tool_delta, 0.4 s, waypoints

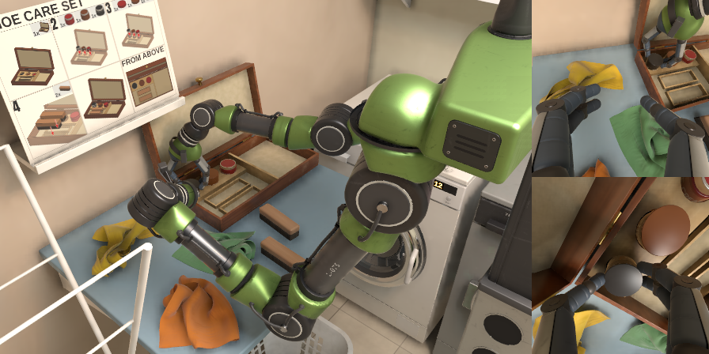R -226 881 1189, 0 100 0, 100 0 2, 44, tips 0 -28 144, 12 31 146, -12 34 146. L -237 774 961, -34 67 66, 88 -3 48, 55, tips 0 37 145, 12 -36 147, -12 -35 146. Base. Camera 1815, 0 59 81, 100 1 0

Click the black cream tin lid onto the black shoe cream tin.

R500501497500500500485t500531488i500474492m500471492 L500500500500500500499t500500500i500500500m500500500 B500500500
